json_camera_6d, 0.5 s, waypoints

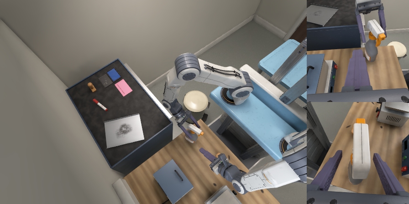R 238 171 1065, 62 72 31, -67 69 -28, 69. L 251 250 936, -45 -31 84, 79 -58 21, 0. Camera 1213, -9 -44 -89
{"right": {"position": [0.238, 0.171, 1.065], "rotation": [0.417, 0.029, -0.909, -0.665, 0.691, -0.283], "gripper": 0.069}, "left": {"position": [0.251, 0.250, 0.936], "rotation": [-0.419, -0.756, -0.502, 0.791, -0.576, 0.207], "gripper": 0.000}}

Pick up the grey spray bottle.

{"right": {"position": [0.238, 0.172, 1.065], "rotation": [0.417, 0.029, -0.908, -0.666, 0.690, -0.283], "gripper": 0.000}, "left": {"position": [0.251, 0.251, 0.936], "rotation": [-0.420, -0.756, -0.502, 0.791, -0.576, 0.207], "gripper": 0.000}}
